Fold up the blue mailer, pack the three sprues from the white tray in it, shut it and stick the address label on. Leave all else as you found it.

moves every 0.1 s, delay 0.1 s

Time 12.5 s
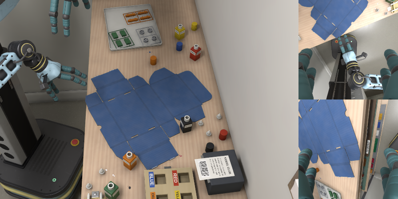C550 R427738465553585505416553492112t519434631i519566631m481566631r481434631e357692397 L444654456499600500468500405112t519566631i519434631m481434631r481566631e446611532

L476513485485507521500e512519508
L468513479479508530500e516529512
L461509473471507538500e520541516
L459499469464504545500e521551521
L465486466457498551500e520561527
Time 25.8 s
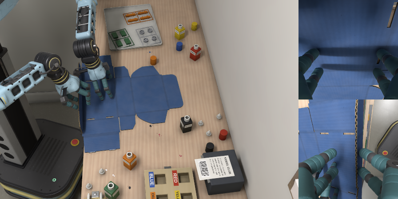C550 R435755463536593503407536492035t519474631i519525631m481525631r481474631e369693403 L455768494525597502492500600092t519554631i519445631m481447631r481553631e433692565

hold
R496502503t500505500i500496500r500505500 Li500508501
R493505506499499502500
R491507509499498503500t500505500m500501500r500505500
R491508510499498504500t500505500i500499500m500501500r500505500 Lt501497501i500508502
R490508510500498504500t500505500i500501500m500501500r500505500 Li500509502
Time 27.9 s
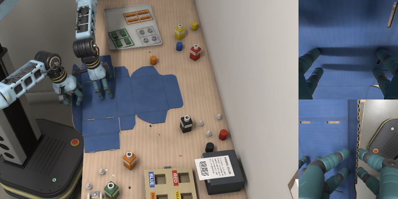C550 R429760469527596504405528487006t519496631i519518631m481520631r481496631e370696406 L455768494525597502492500600091t519554631i519446631m481447631r481553631e433692565

Ri500501500m500495500 L498481504499498501500i500513500
Rm500494500 L499476507496495505500i500511500m500511500r500489500
L498476510494492509500t500501500i500511500m500511500r500489500
Rm500494500 L498483514491489513500i500511500m500511500r500489500
Rt500504498i500494498m500494497r500506497 L497487517489486515500t500496500i500505499m500505499r500495499
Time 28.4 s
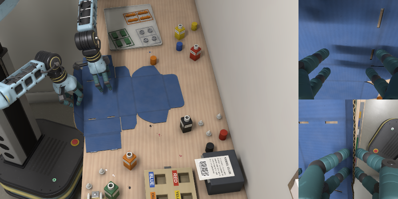C550 R429760469527596504405528487006t519496631i519518631m481514632r481496631e370696406 L454762496519598499486504599073t519552632i519463631m481462632r481538632e434690569

R497500502500501500500t500513493i500480492m500481490r500519489 L498489518488485516500t500483500i500519496m500519496r500481496
R494500503500503500500t500520487i500469483m500470481r500530479 L498489519488485516500t500491500i500503500m500504500r500496500
R492500504500504500500t500521487i500470482m500466478r500531477 L497490519488485517500t500490499
R491500504500504500500t500519487 L497490518488485517500t500490499
R491500504500504500500t500519488 L498491518488484517500t500493499i500509498m500509498r500491498
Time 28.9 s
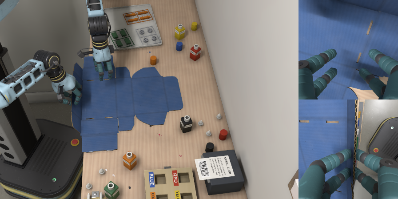C550 R428760470528596503405528490000t519500629i519512629m481512630r481499630e369696406 L453757503499599485464514592051t519539631i519472631m481472631r481528631e432687581

R492500503500504500500t500518488 L500491518489484517500t500485497i500524492m500525492r500475492
R494500502 L501492518490483516500t500498500i500500499m500501500r500499500
L502492518490483516500t500499501i500490502m500490502r500510502
L503492517491482516500
L505492517492482516500
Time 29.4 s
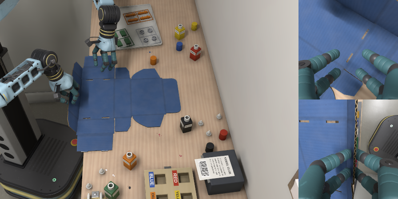C550 R425760471528596502404528493000t519500629i519512629m481512630r481499630e368697407 L453754510482593468441516579038t519530631i519476630m481476630r481524630e428683592

L506493517493482517500
L507493517493482517500
L509494517494481516500
L510493517495481516500
L510494517495481516500
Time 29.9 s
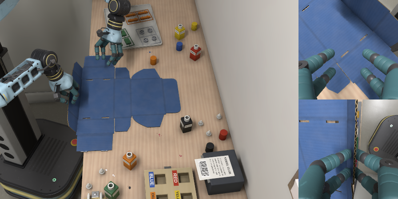C550 R425760471528596502404528493000t519500629i519512629m481512630r481499630e368697407 L455751516472584453420506560044t519530631i519470631m481470631r481530631e425680597

L511494517496480516500
R497502500500500496500 L511494517496480516500
R495505500500500491500 L511494516496480516500
R493508499501500487500 L510494517495481517500e498496505
R491509499501500485500t500517489i500470482r500529478 L510494517495481517500
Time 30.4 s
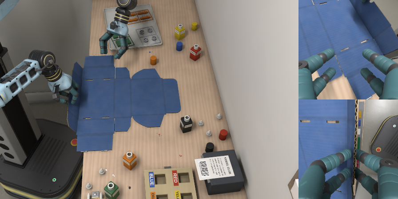C550 R425761471533594502406533494000t519500629i519512629m481512630r481499630e366697407 L460749523468574440407489536044t519530631i519470631m481470631r481530631e423678600

R492511499501500485500 L511494517495481516500
R492511499501500484500 L511495516496480516500
R493511499501500484500 L511495515496480517500
R493511499501500484500 L511497513496481517500
L512497511496482517500
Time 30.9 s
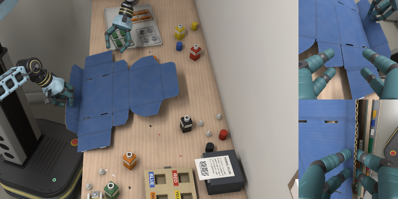C550 R423765471552585504415552494000t519500629i519512629m481512630r481499630e358697405 L465746529470562428406468512044t519530631i519470631m481470631r481530631e422677602

L512499509496482518500
R498503500500500497500 L513501507495483518500
R499502500 L513502506495483519500
L514503504495484519500
L514504502495484519500
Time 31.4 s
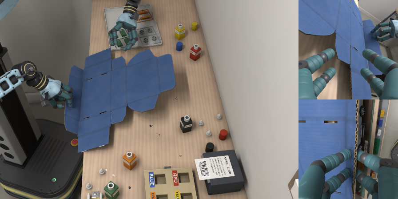C550 R422766471559581504419559495000t519500629i519512629m481512630r481499630e355698405 L470746532475550417416446493044t519530631i519470631m481470631r481530631e422680601

L514505500495484519500
L514506499495484520500
L514506499495484520500
L515506499495484520500
Rt500517490i500470481m500466477 L515506499495484520500
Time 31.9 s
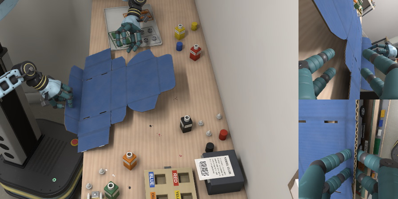C550 R422766471559581504420559495000t519500629i519512629m481512630r481499630e355698405 L476748532482538409438424481044t519530631i519470631m481470631r481530631e423685594

L514506499495485519500
L509504499496489514500
hold
hold
hold
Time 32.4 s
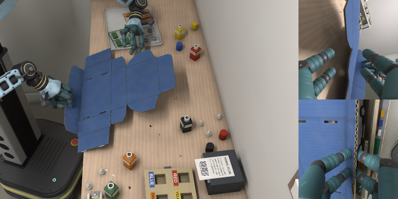C550 R422766471559581504420559495000t519499629i519512629m481512630r481499630e355698405 L481750532489529405458412478044t519530631i519470631m481470631r481530631e425688588

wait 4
L500500499
hold
hold
hold
Rt500516491i500469480 L502502494500501499500
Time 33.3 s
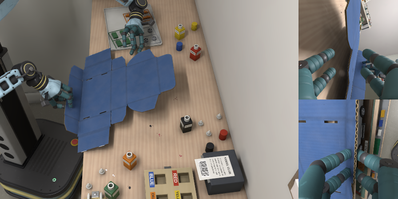C550 R422766471559581504420559495000t519499629i519512629m481512630r481499630e355698405 L481750532490529405458412477044t519530631i519470631m481470631r481530631e426688588

L505504487500502499500
L505504481
L504502476
L502501472
L502501469
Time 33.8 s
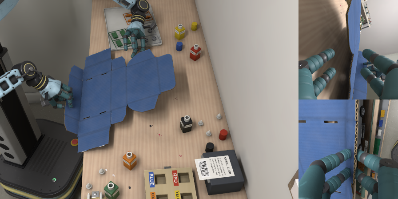C550 R422766471559581504420559495000t519499629i519512629m481512630r481499630e355698405 L483751527488529405457412478044t519530631i519470631m481470631r481530631e428689583

L501501466
L501501465
L501501464
L501500466e505502488
L500500475e504500492
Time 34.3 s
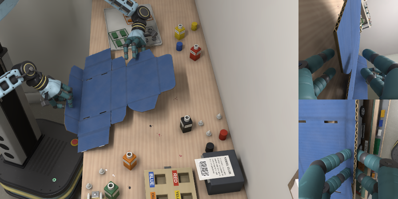C550 R422766471559581504420559495000t519499629i519512629m481512630r481499630e355698405 L484752514488529405457412478044t519530631i519470631m481470631r481530631e429691578

Le503499496
hold
hold
L500499500
hold
Lt500495500i500505500m500505500r500495500
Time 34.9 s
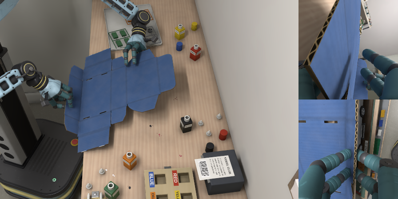C550 R422766471559581504420559495000t519499629i519512629m481512630r481499630e355698405 L484752507488529405457412478044t519530631i519470631m481470631r481530631e430691576

hold
Lt500495500i500505500m500505500r500495500
Lt500495500i500505500m500506500r500494500
Lt500495500i500505500m500506500r500494500
Lt500494500i500505500m500506500r500494500
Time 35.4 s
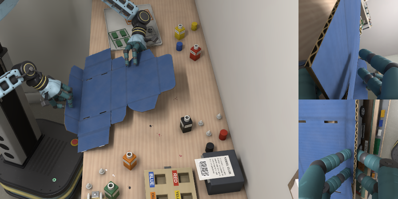C550 R422766471559581504420559495000t519499629i519512629m481512630r481499630e355698405 L484752507488529405457412478031t519524631i519476631m481476631r481524631e430691576

Lt500495500i500505500m500506500r500494500
Lt500494500i500505500m500506500r500494500
Ri500469479r500529479 Lt500494500i500505500m500506500r500494500
Lt500494500i500505500m500506500r500494500
Lt500494500i500505500m500506500r500494500
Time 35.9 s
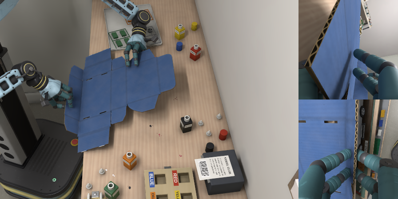C550 R422766471559581504420559495000t519499629i519512629m481511630r481499630e355698405 L484752507488529405457412478015t519515631i519483631m481485631r481515631e430691576

Lt500494500i500505500m500506500r500494500
Lt500494500i500505500m500506500r500494500
Lt500494500i500505500m500506500r500494500
Li500505500m500505500r500495500
Lt500499499i500501499m500502499r500498499
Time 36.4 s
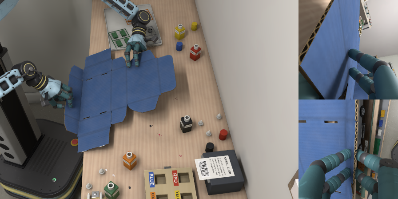C550 R422766471559581504420559495000t519499629i519512629m481511630r481499630e355698405 L484752507488529405457412478001t519507632i519490631m481491632r481508632e430691576

Lt500491495i500514493m500515492r500485492
Lt500482490i500526485m500527483r500473483
Lt500477485i500534477m500535475r500466475
Lt500478486r500467476
Lt500479487
Lr500468477
hold
Rt500515492
hold
R500501499500500501500 L499499500501500498500
R502498500499501505500 L498498500501500492500
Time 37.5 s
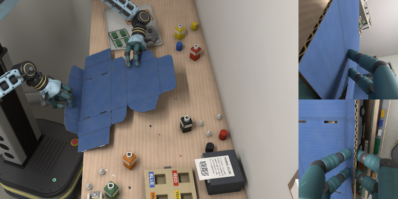C550 R422766471559581504420559495000t519499630i519512629m481511630r481499630e355698405 L484752507488529405457412478000t519504630i519492631m481493631r481506630e430691575

R505496500499501509500 L496496500501500485500
R507493501499501512500 L493494500501500480500
R507492501499501514500 L491493500501500477500
R507491501499501515500 L488492499501500476500
R507490501499500515500 L486492499501500476500
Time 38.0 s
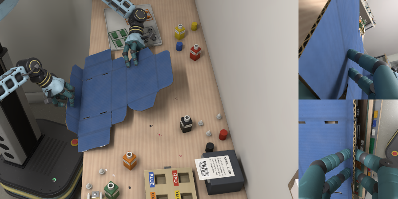C550 R423764471550587503414550496000t519499630i519512629m481511630r481499630e359698405 L483750507494532406441422477000t519504630i519491631m481493631r481506631e426691582

R508490501499500514500 L484492499501501476500
R508491501500500513500e517501507 L482492499500502476500
R508492501500500510500t500517490r500529479 L480493499499503476500
R506493501 L479493499498505476500t500481488m500534475
R501495500500500498500 L476493498498506476500
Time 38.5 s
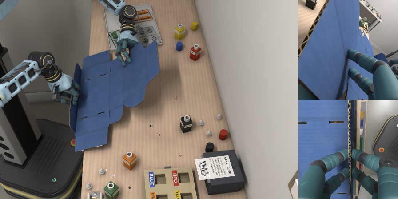C550 R426761471533594502406533495000t519498630i519511628m481511630r481498630e366698408 L478747507504533406419445478000t519504630i519491631m481493631r481506631e417691592

R497497500501500490500 L474494498498508476500
R495499500501500489500i500472482m500468479r500531477 L471495497498510477500
L470497497498511478500
L469499497498511478500
L469502498499511478500
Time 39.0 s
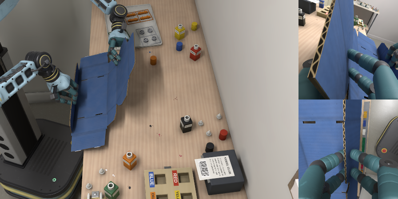C550 R425761471538592502408538495000t519497631i519510627m481510629r481497631e363698407 L469745507505529405405471486000t519504629i519491631m481493631r481506631e409692596

L469504498500510478500e486500505
Rt500519489i500474483m500469480r500532476 L470505498501509479500
L477504498501507485500
R500499500
Lt500479488i500530479
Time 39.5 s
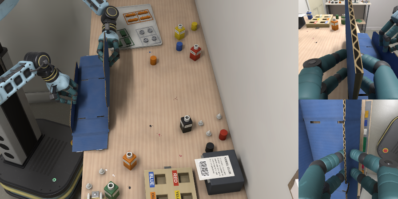C550 R425761471540592502408540495000t519497631i519509627m481510629r481497631e363698406 L457745506501528404400503499000t519505630i519493630m481494631r481506631e403692598

hold
hold
Rt500520488i500474484r500532475
L496501499500501500500
L490503499500503498500
L482504498501504496500
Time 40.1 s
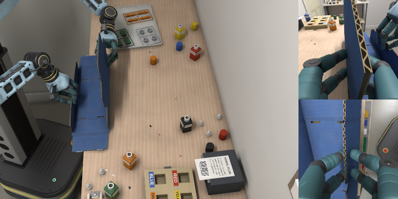C550 R425760471540592503408540495000t519497631i519509627m481510629r481497631e363697406 L456746506500528404400506501000t519506630i519493630m481494631r481506631e402692598

L476506498501506494500
Rt500520487m500470481r500533474 L473507498501507493500
L473509498502507491500i500529481
L474511498502508489500
L475514498503508487500
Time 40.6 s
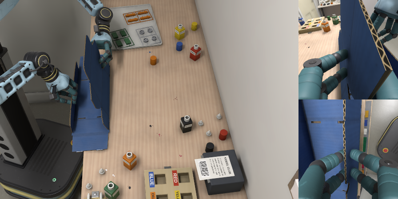C550 R425760471540592503408540495000t519497631i519509627m481510629r481497631e363697406 L449748506497530405402516508000t519506631i519494629m481493631r481506631e399692599

Ri500475485 L476516498503508486500
L479516498503508486500i500527482
L481517498503507487500
L484517499503506489500
L487515499503505491500
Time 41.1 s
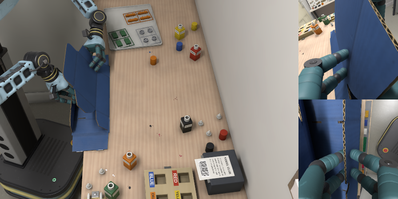C550 R425760471540592503408540495000t519497631i519509627m481510629r481497631e363697406 L441753505495534406409536519000t519507631i519495629m481493631r481505631e395693599

Rm500471482r500533473 L494506499501501499500
L503495500498497509500t500476486i500526483r500470478
L511487500496494516500t500476485i500529480m500535477r500469477
L517482501495491519500
L521482501495490519500e509497502
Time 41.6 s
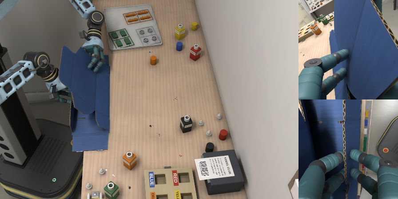C550 R425760471540592503409540495000t519497631i519509627m481510629r481497631e363697406 L441753505496535406409538518000t518507631i519495629m481492630r481505631e394693599

L524484501495490517500e510498501
Rt500521487i500476486r500533473 L526488501496490515500
L529490501497491513500
L531493501498492513500
L532495501498493513500
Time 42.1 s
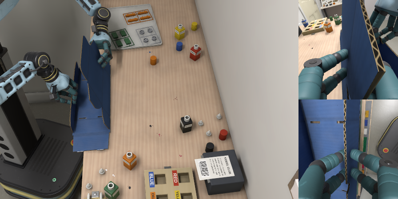C550 R425760471540592503409540495000t519497631i519510628m481510629r481498631e363698406 L451747506502529404402519504000t518506631i519494629m481493630r481505631e398692599

L531497501499494514500t500477486m500533477r500468475
L530500501499495515500
L528503501499496517500
Ri500474484m500470482 L525505501499497518500
L518504501500498514500
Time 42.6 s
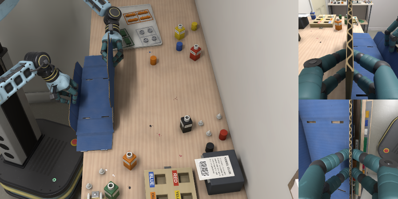C550 R426760471540591502409540495000t519498630i519511628m481511630r481498630e363698406 L463746506503527404400498496000t518506630i519493630m481493630r481506631e405694595

hold
hold
hold
Lt500478487i500531478m500532478
hold
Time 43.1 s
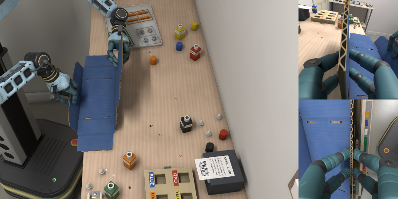C550 R426760471540591502409540496000t519498630i519511629m481511630r481499630e363698406 L468747506501527404401485495000t518506630i519493630m481494630r481506631e410694592

Rt500515491i500479488m500476487r500526481
Rt500505498i500492497m500491497r500510495
R498499500t500499500i500501500m500501500r500499500
Rt500497500i500503500m500503500r500497500
Rt500495500i500504500m500504500r500495500
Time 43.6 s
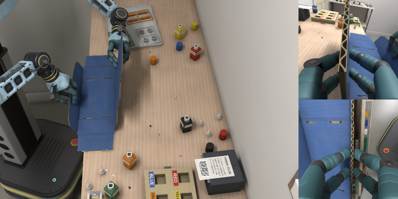C550 R426760471540591502409540495000t519497631i519513629m481513631r481497631e363698406 L468747507501527404401486495000t518506630i519493630m481493630r481506631e410694592

R499499500t500480500i500519501m500518500r500478500
Rt500479500i500519501r500478500
Rt500484500i500512501m500510500r500483500 Lt500479488r500466475
Ri500501501m500499500r500493500
Ri500495501m500496500
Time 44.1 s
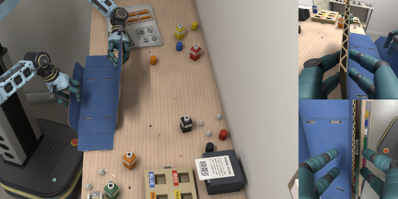C550 R426760471540592502409540495038t519476631i519530630m481529631r481476631e363698406 L468747507501527404401486495000t518506630i519493630m481493631r481506631e410694592

Rm500497500
R499499499
R498498499
R494491499
R489484499
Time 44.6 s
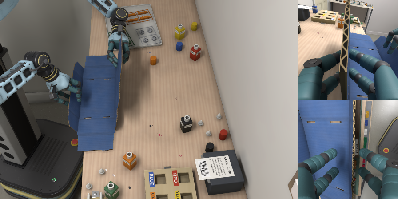C550 R425760471540592502409540495034t519475631i519525631m481525631r481475631e363698406 L468747507501527404401486495000t518506630i519493630m481493631r481506631e410694592

R484476499
R482473499 L499499500
R486479499 Li500531477
R492488499
hold
